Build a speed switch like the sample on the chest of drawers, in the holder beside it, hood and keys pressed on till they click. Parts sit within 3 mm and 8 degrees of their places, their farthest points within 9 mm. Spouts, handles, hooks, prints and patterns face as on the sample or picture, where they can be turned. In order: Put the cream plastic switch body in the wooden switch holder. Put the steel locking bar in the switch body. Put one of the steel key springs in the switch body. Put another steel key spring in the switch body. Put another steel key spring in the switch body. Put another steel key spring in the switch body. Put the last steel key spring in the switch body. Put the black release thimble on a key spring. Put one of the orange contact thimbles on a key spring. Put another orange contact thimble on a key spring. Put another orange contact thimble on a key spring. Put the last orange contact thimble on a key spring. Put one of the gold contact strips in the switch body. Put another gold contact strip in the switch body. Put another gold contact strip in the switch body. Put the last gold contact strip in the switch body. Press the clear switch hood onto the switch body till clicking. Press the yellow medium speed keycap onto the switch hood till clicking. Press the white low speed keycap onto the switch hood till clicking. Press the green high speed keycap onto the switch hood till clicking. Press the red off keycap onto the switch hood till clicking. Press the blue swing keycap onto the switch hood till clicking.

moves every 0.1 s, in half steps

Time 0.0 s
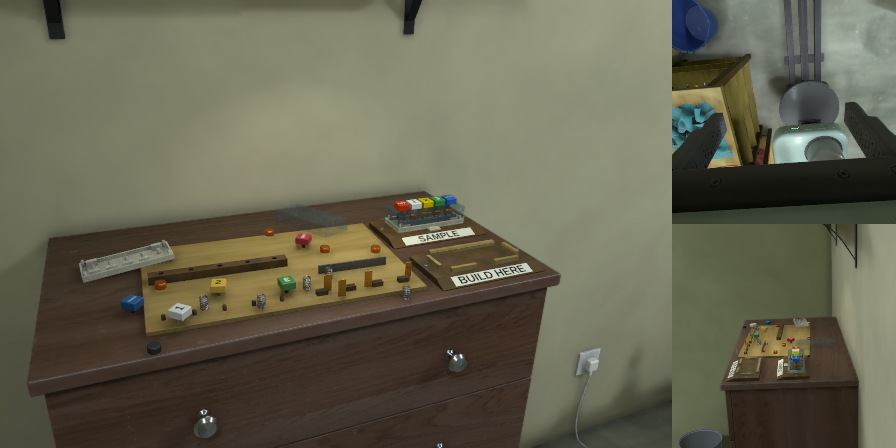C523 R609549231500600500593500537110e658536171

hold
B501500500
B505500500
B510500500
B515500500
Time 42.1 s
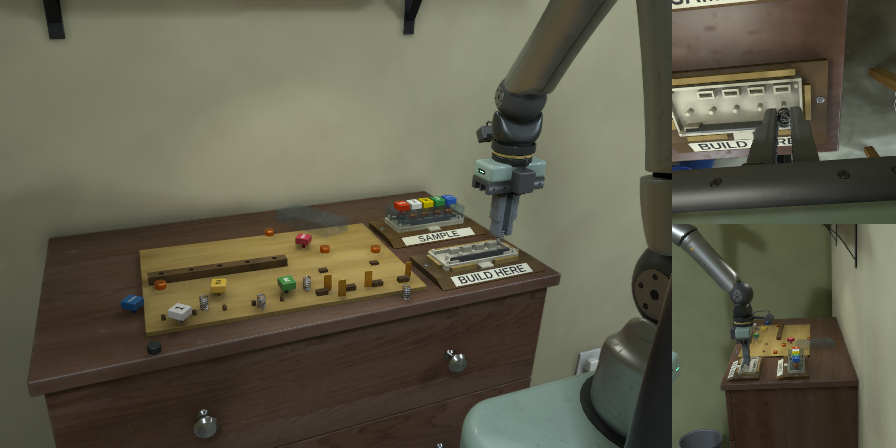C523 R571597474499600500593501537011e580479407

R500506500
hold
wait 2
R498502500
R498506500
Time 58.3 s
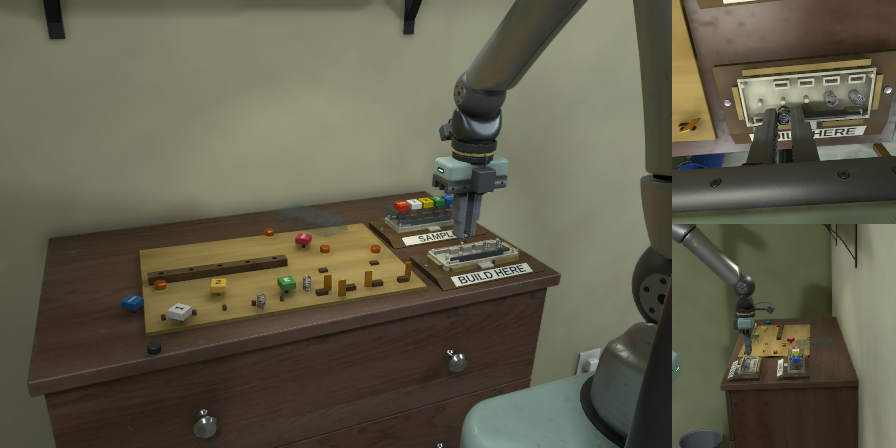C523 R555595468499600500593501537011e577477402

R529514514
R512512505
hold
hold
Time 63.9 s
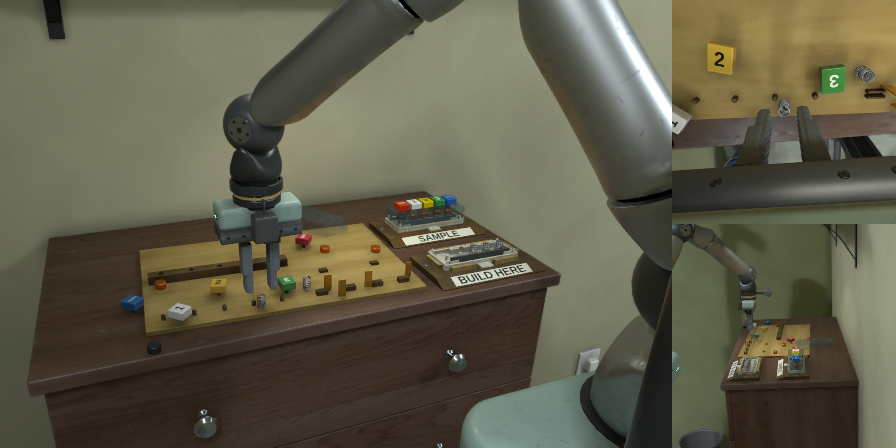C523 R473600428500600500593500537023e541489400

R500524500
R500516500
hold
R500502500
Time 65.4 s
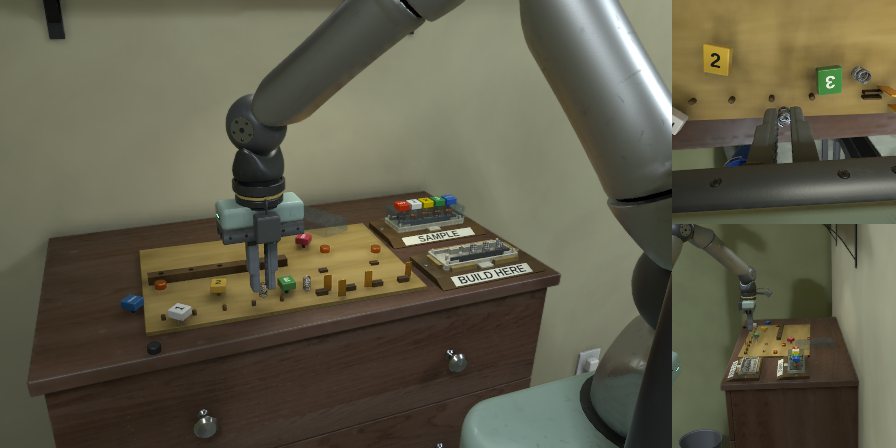C523 R474598429500600500593500537011e542489399

R552466524
R581484539
R600494551
R608498553
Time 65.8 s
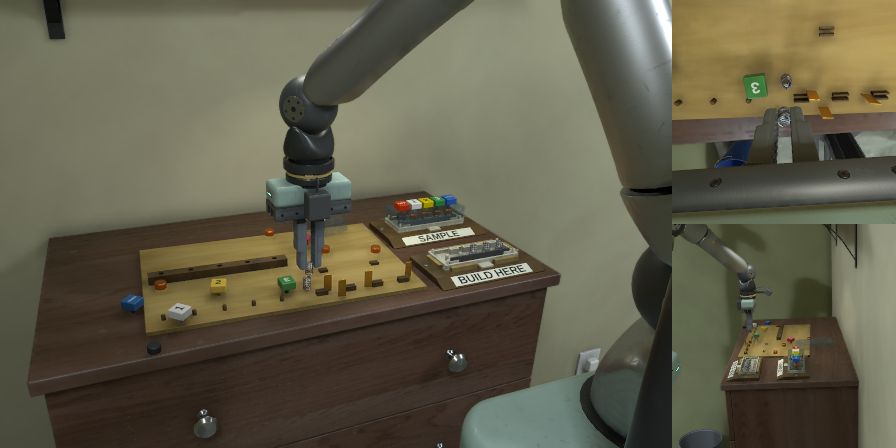C523 R493594438500600500593500537011e553483399

R612500554
R612500554
R614500554
R614500556
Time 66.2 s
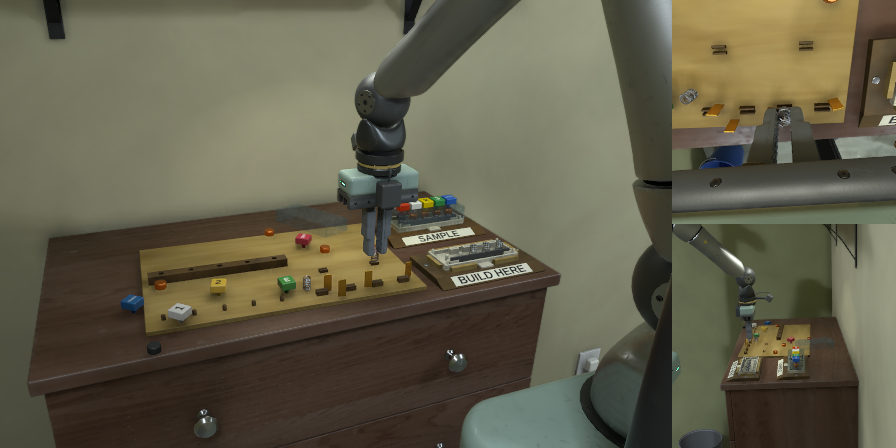C523 R518594450500600500593500537011e565479399

R612500556
R610500553
R610500553
R604502551
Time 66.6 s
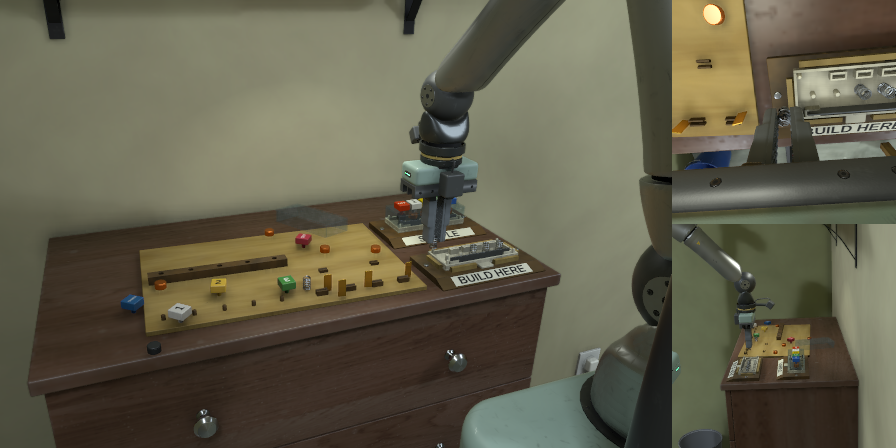C523 R542594462500600500593500537011e573477400

R581508539
R554512527
R527512514
R510512505
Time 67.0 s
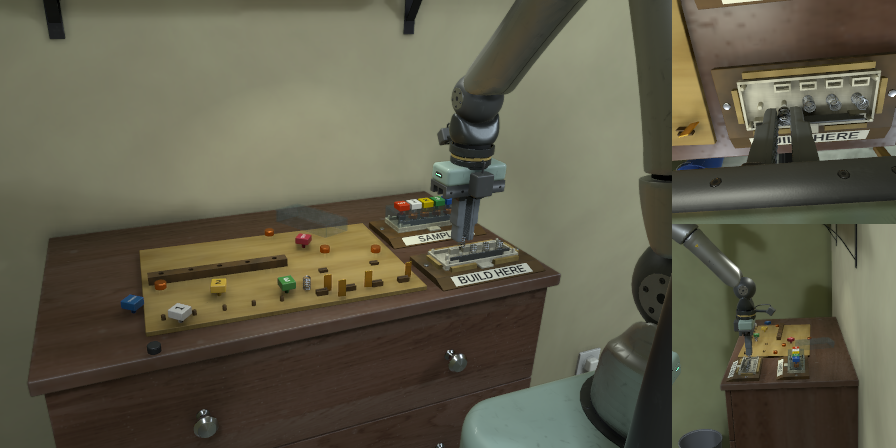C523 R553597467500600500593500537011e576478403

hold
hold
hold
R498502500
R498504502
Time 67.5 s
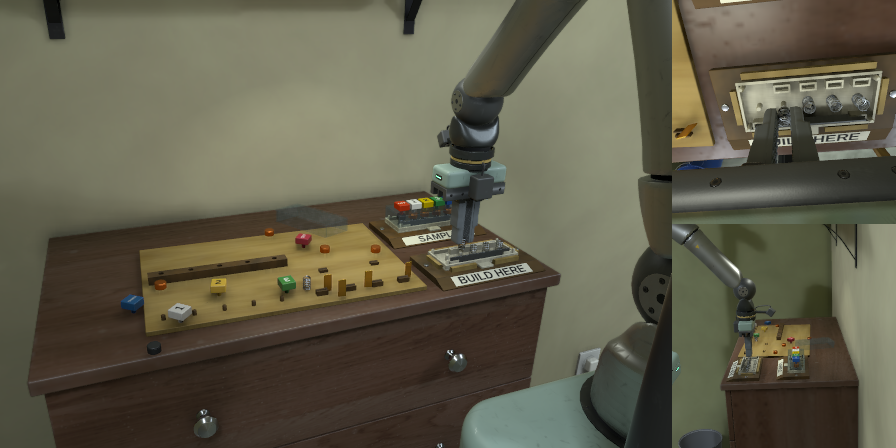C523 R553598467500600500593500537011e575478404

R498506502
R500508500
R500508498
R500508500
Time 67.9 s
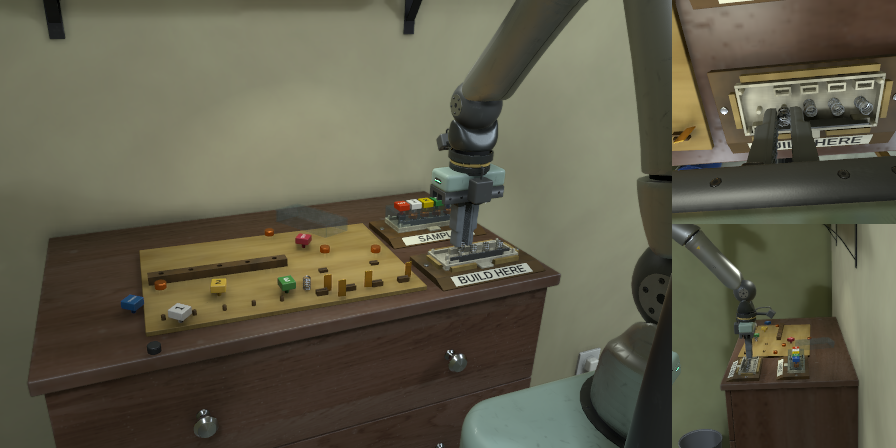C523 R552599467500600500593500537011e575479405

R500510500
R500510500
R500510500
R500510500
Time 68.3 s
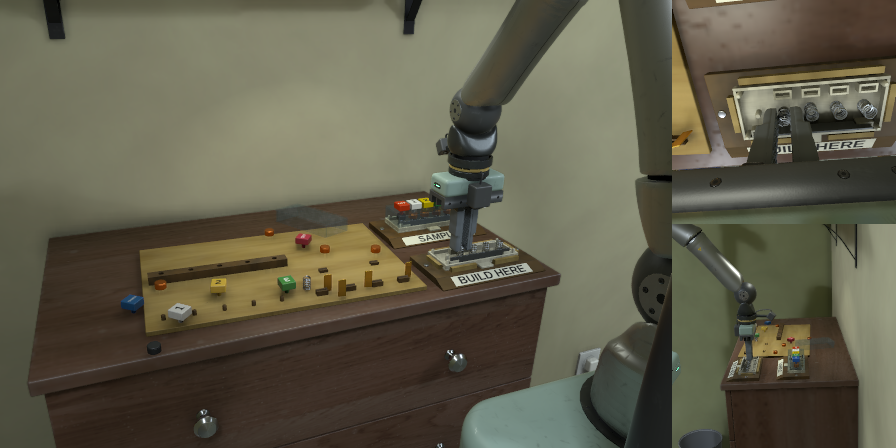C523 R552601467500600500593500537011e574479406

R500506500
hold
R500502500
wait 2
R500502500500500500504
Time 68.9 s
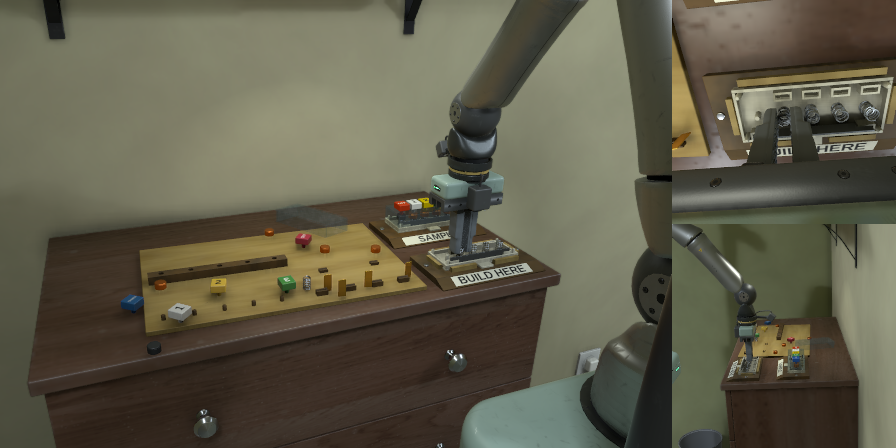C523 R552602467500600500593500537011e574479407

hold
hold
hold
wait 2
R500490500
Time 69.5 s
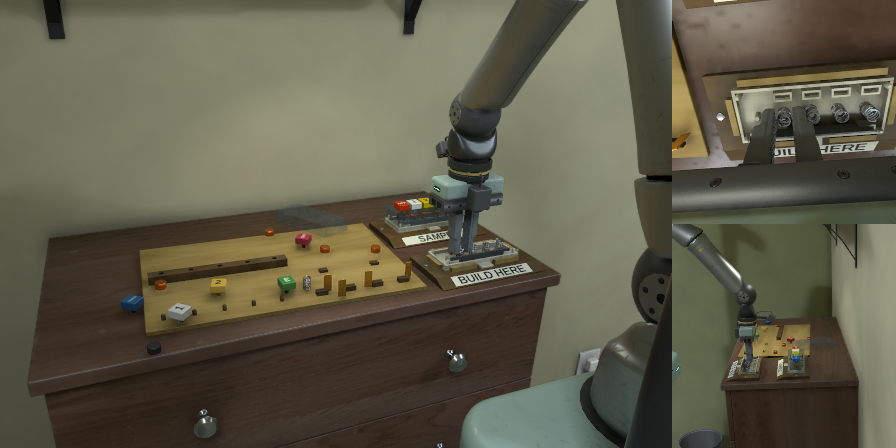C523 R552602467500600500593500537015e574479407

R498482498
R492476495500496500500
R479474492500488500500
R447484482500470500500
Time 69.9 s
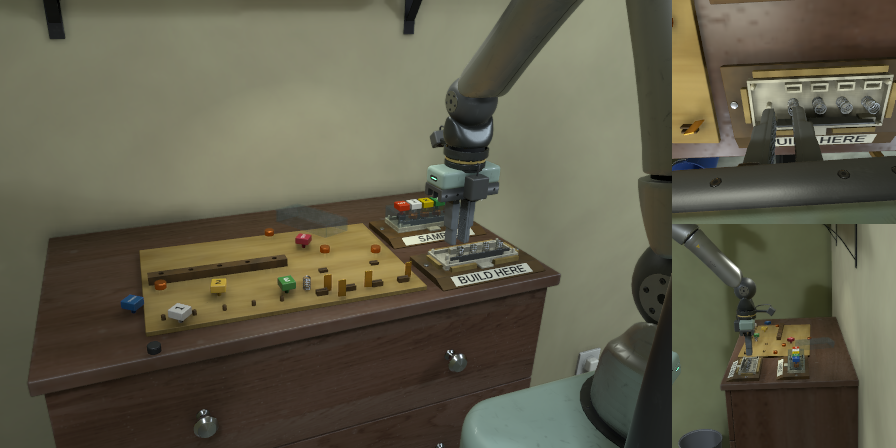C523 R549597466500600500590500543015e575478404

R416494469500454500508
R397500459500444500500
R389500457500440500500
R383500454500436500500
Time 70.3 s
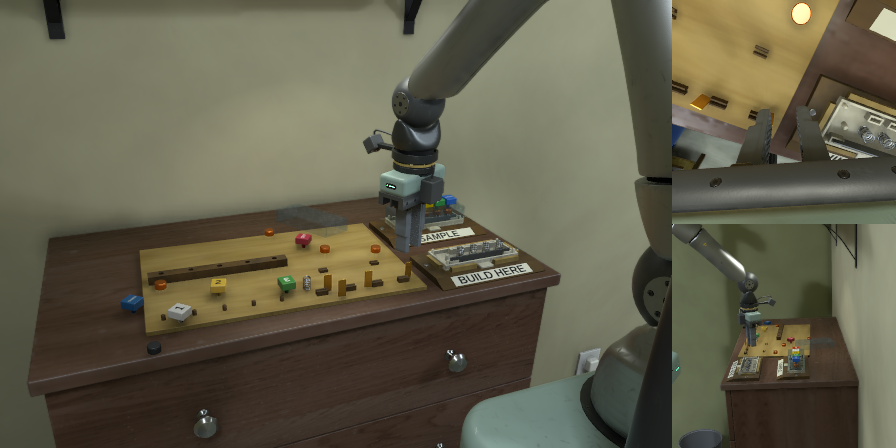C523 R526596457500600500563500578023e570479403

R383500454500436500500
R383500454500436502500
R385502454500438502500
R395502459500442500500
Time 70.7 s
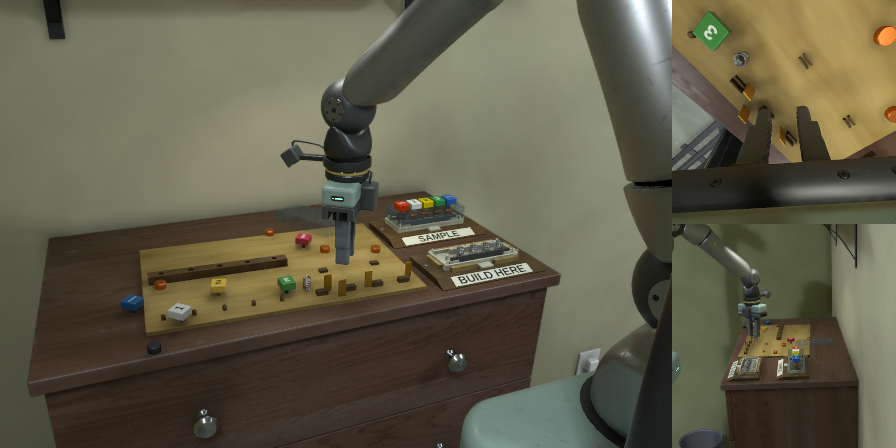C523 R500597446500600500519500598023e561482405

R409500464500450500500
R440500477500468502500
R469500487500484502500
R488500495500494500500
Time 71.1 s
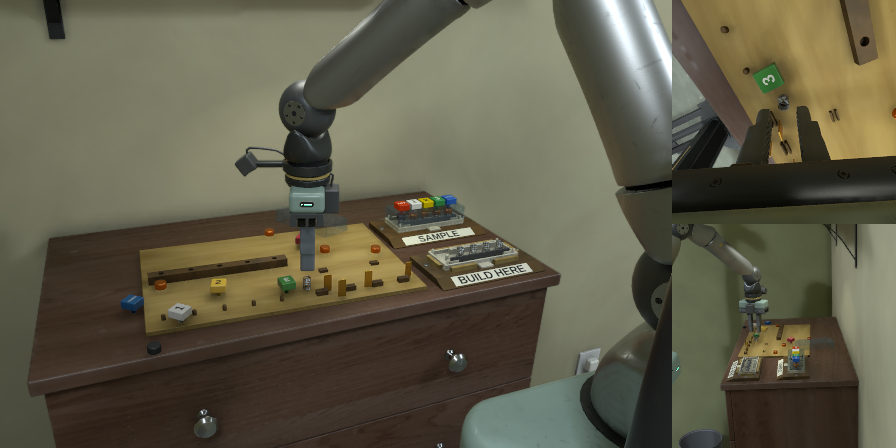C523 R489597442500600500498500600023e554485408

R496500500500498500500
hold
hold
R500508500
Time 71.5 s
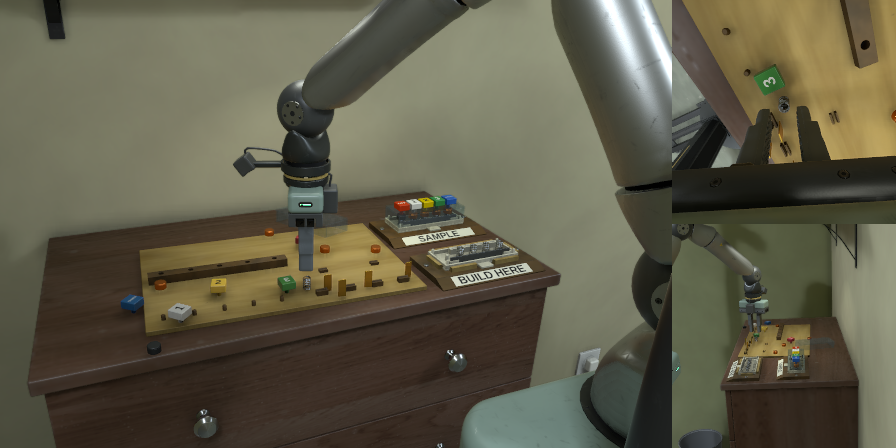C523 R488597442500600500497500600023e554486408

R500520500
R500528502
R500530500
R502524500
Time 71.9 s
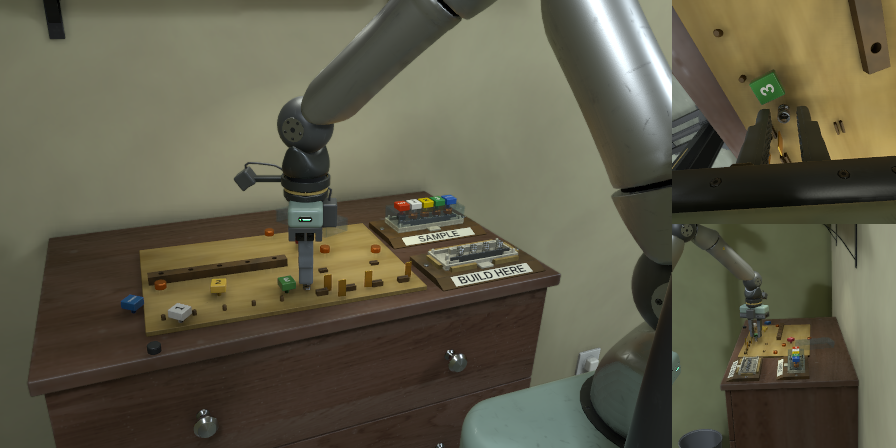C523 R488603442500600500497500600023e552487410

R500514500
R500506500
hold
hold
R500500500500500500486
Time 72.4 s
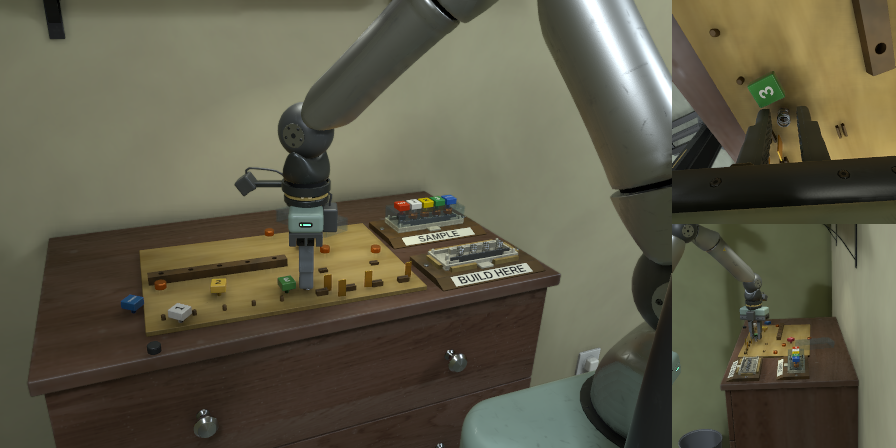C523 R488604442500600500497500600023e551488410

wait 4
R500500500500500500497
hold
hold
R500492500
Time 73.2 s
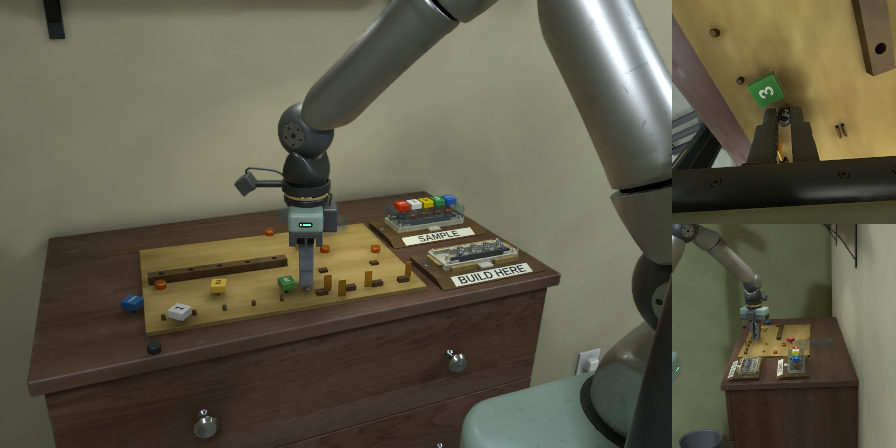C523 R488604442500600500497500600011e551488410

R500482500
R500466500
R504454502500502500500
R517464507500510500500
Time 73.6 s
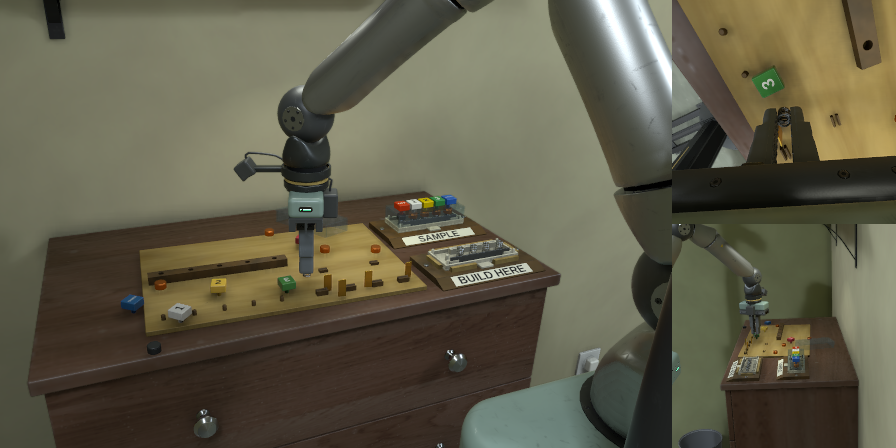C523 R489597442500600500498500600011e554486408

R537482515500522500500
R566494526500540500500
R593498536500556500500
R609500541498564500500
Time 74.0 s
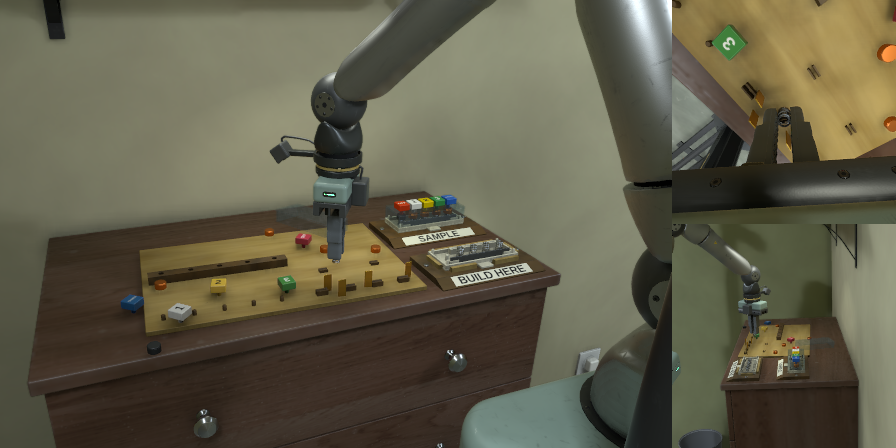C523 R503595448500600501527500596011e561482405

R611500543500568500500
R613500544500570500500
R613500544500568500500
R611500543500566500500
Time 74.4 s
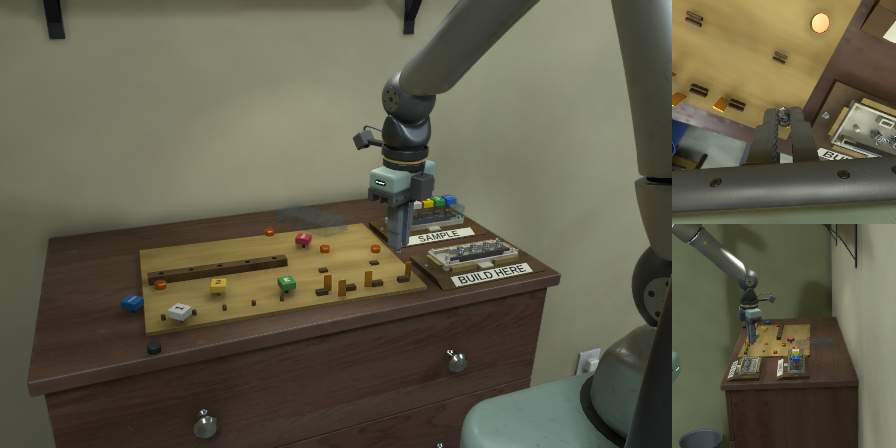C523 R528595457499600500572500570011e570478402

R603502539500562500500
R580508531500548498500
R552514520500530498500
R525514510500516498500
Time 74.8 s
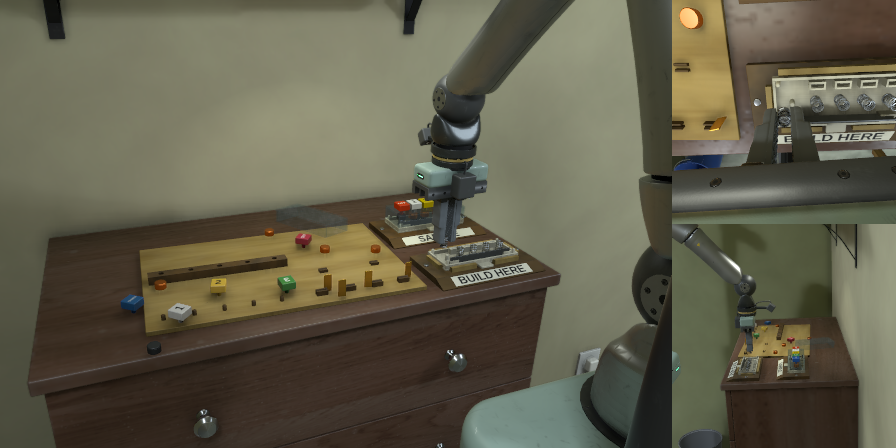C523 R545596464500600500592500539011e574478402

R508510505
R500506502500500500500
hold
hold
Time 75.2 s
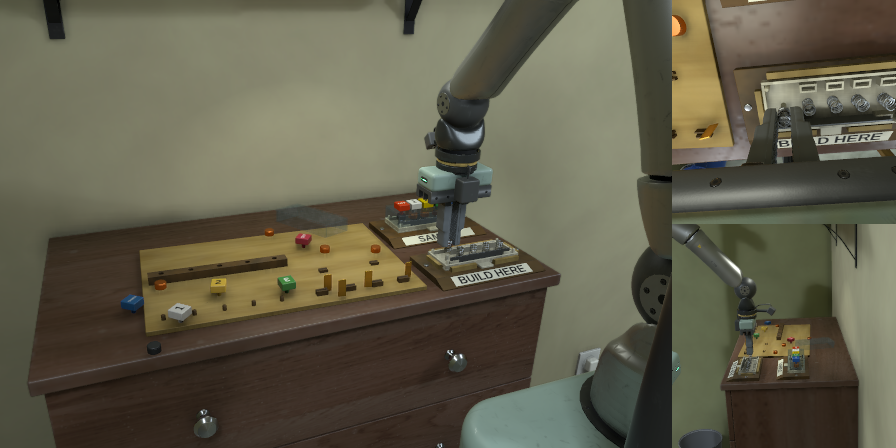C523 R547598465500600500593500536011e574478404

hold
hold
R500502500
R500504500
R500508498
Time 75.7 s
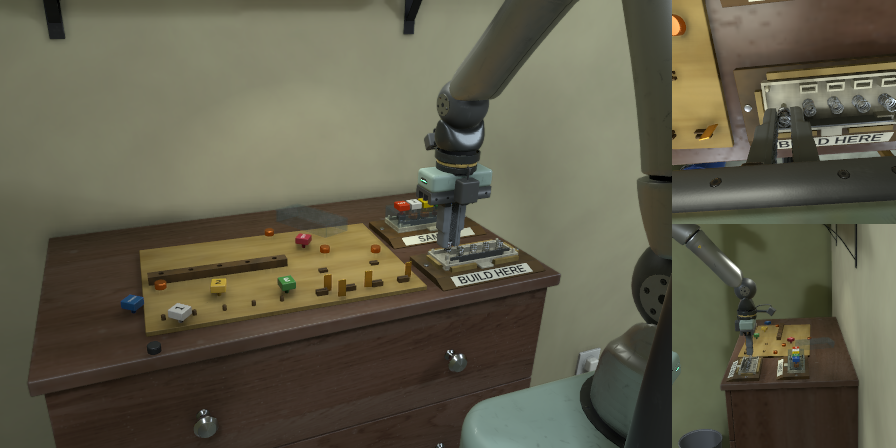C523 R546598465500600500593500537011e574478404

R500508498
R500508500
R500510500
R500510500
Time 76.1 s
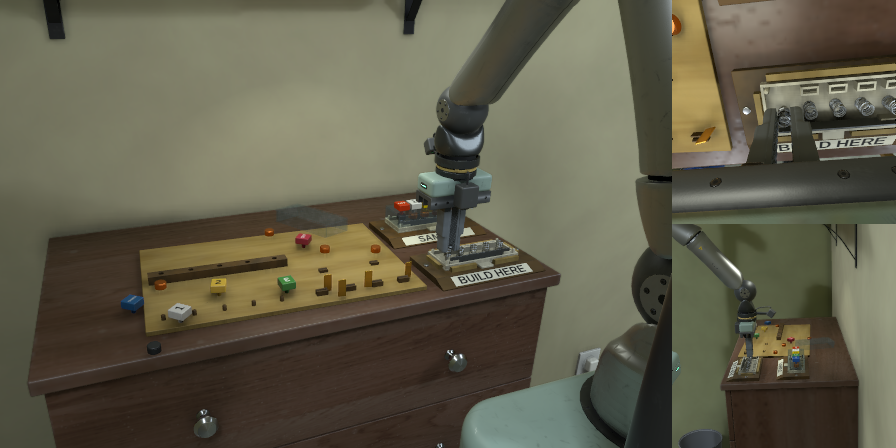C523 R546601465500600500593500537011e573479405

R500510500
R500510500
R500508500
R500504500
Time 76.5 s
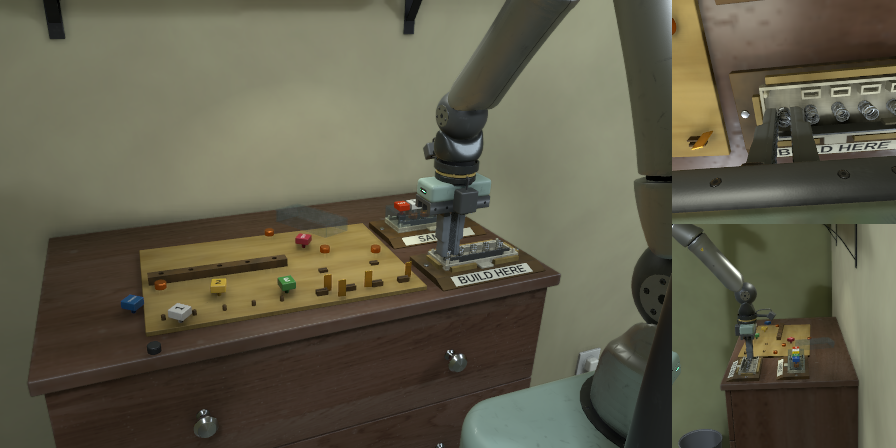C523 R546602465500600500593500537011e573479406

hold
hold
R500502500500500500504
hold
hold
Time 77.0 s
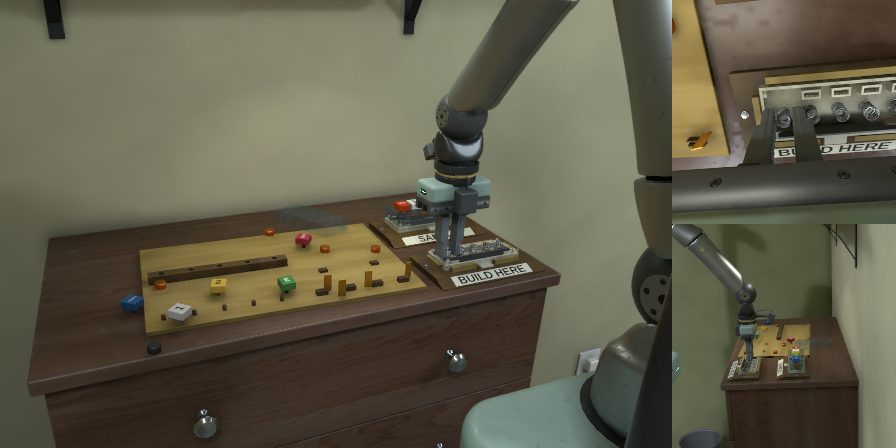C523 R546603465500600500593500537015e573479406

hold
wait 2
R500492500
R498482500
R492474495500498500500
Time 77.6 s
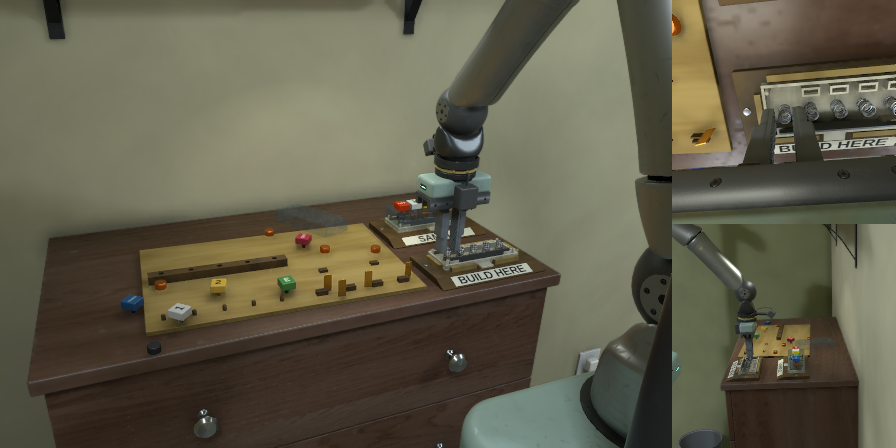C523 R546600465500600500593500537015e573479405

R483472489500492500500
R458482476500480500500
R431494460500470500514
R408500448500462500500
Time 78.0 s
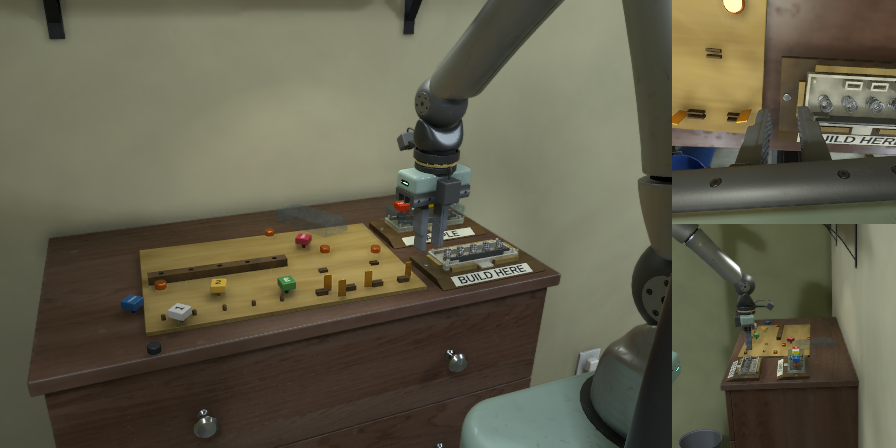C523 R535597458500600501585500553029e572478401

R397500441500456500500
R393500439500454500500
R393500437500454500500
R393500437500454500500
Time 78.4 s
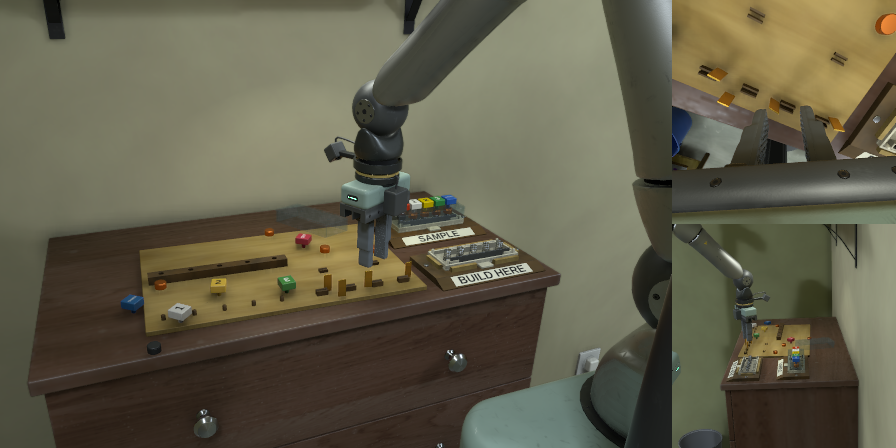C523 R511597444500600501561499579029e566479400

R393500439500454500500e452514500
R393500439500454500500
R393500437498454500500
R393500439498456502500
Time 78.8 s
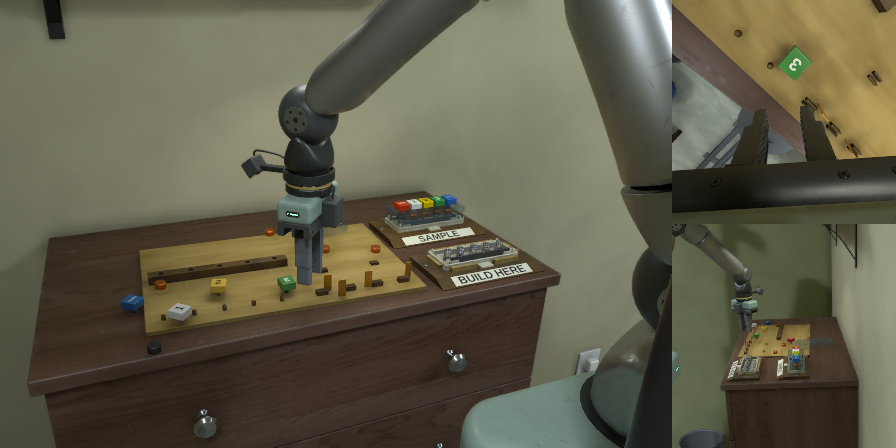C523 R487597430501600500530500595029e555483401

R393502439500454502500
R393500437500454500500
R393500439500454500500
R393500439500454502500
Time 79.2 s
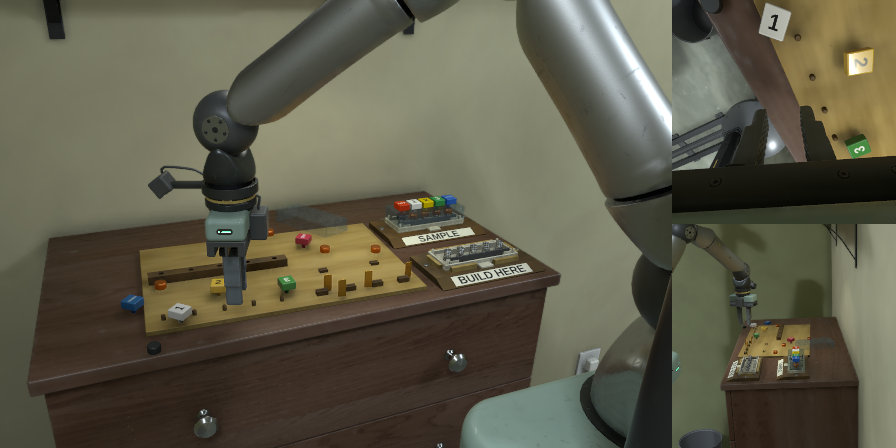C523 R463597416500600500495500600029e541490402

R397502439500456502500
R404508444500460500500
R418516453500464500500
R444516469500476502500
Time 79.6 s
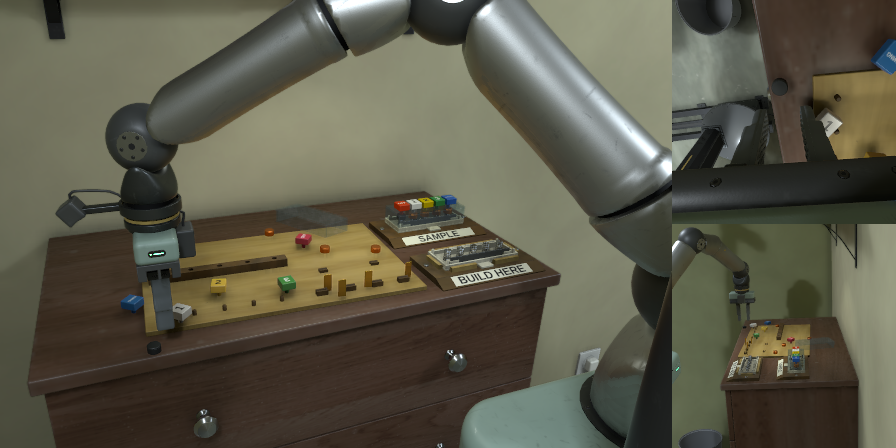C523 R443599405500600500466500594029e526501401

R471512484500488502500
R491506493
hold
hold
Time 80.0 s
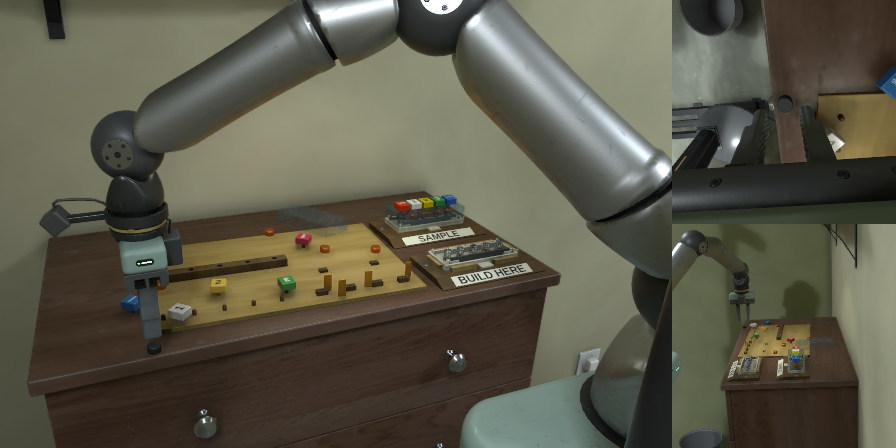C523 R441600403500600500463500593029e523503401

hold
R500496502498494500500
R500490502494484498500
R500490504486464497500
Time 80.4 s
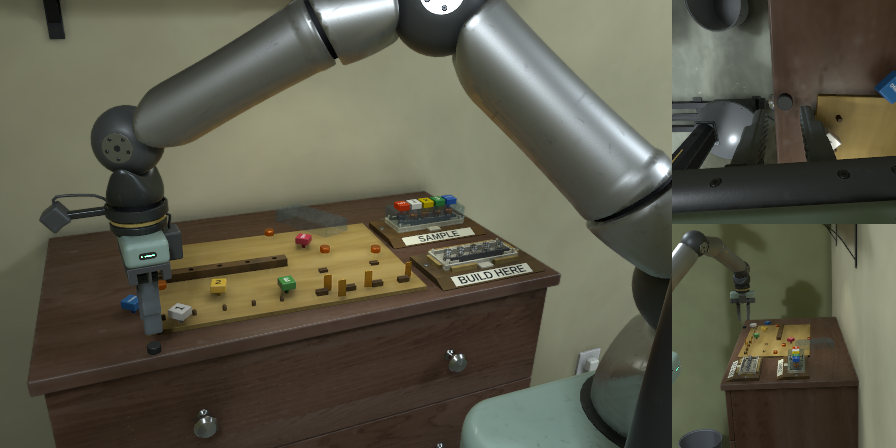C523 R441599403501600497454503589029e524504402

R498494504478444496500
R499496506470430497500
R499498506466422501500
R499498506463420507500
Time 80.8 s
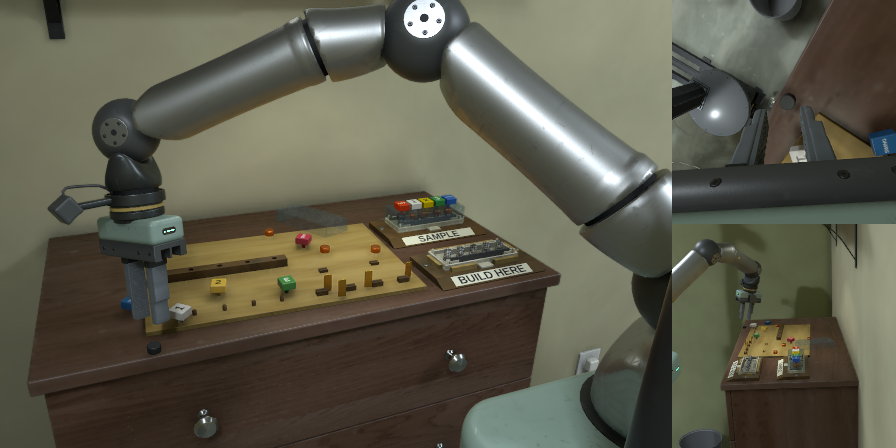C523 R441598405509597476415520549029e522512414

R498498506463422511500
R498498506460424517500
R499500506458426521500
R499506506460432521500
